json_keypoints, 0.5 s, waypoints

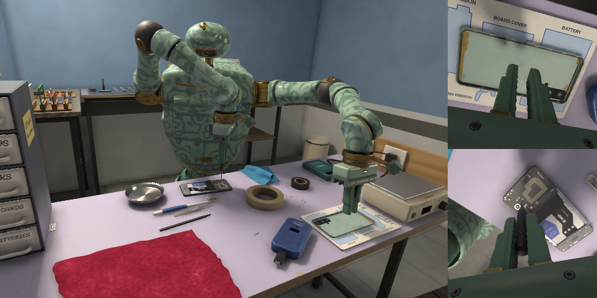R 476 42 95, 1 -1 -100, 96 -29 1, 11. L 707 358 54, 12 2 -99, 40 -92 3, 12. Base. Camera 1282 -34 419, -94 9 -34, 8 100 5
{"right": {"points": [475.5, 43.7, 214.5, 461.4, 46.7, 94.4, 491.2, 37.7, 94.7]}, "left": {"points": [693.2, 355.4, 172.7, 713.8, 343.1, 54.1, 701.1, 372.6, 53.1]}, "base": [0.0, 0.0, 0.000]}

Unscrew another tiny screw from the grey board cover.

{"right": {"points": [475.4, 43.1, 212.2, 466.6, 44.6, 92.1, 485.7, 38.8, 92.3]}, "left": {"points": [693.2, 355.3, 172.7, 713.8, 343.1, 54.0, 701.1, 372.6, 53.1]}, "base": [0.0, -0.1, 0.000]}
